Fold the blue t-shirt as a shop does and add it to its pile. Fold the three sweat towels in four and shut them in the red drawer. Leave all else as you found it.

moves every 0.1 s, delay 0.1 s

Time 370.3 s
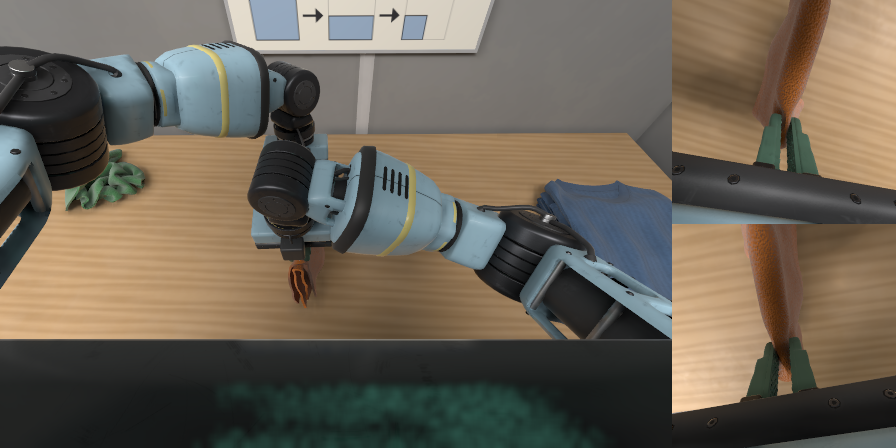C552 R485620326499599516600500504014e559584303 L483620360501599484400500496009e433544314 E500552

hold
hold
hold
hold
L500501500
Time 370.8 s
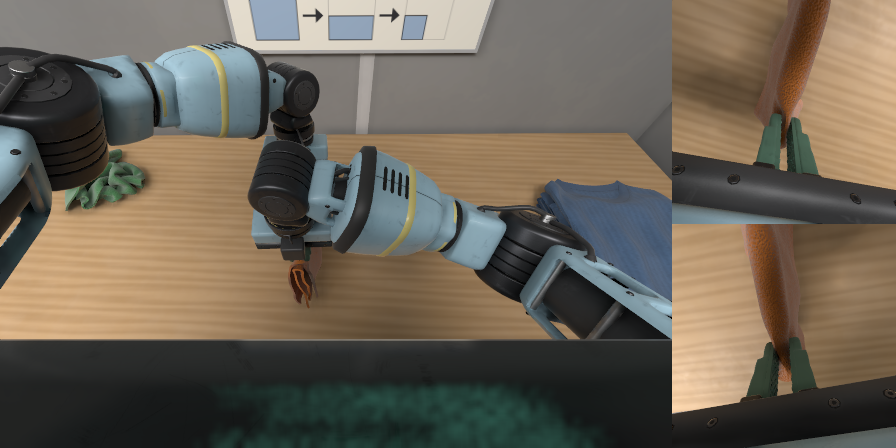C552 R485620326499599516600500504014e559584303 L483620360501599485400500496009e433544314 E500552

hold
hold
hold
hold
hold
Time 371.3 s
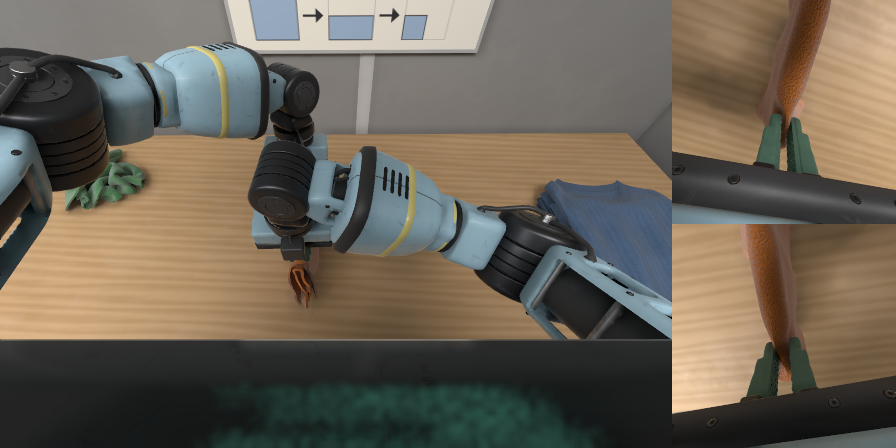C552 R485621326499599516600500504014e559584303 L483620360501599485400500496009e433544314 E500552

hold
hold
hold
R504499501500496499500 L500500499500496499500
R508498502500492499500e510490505 L501499499500492499500
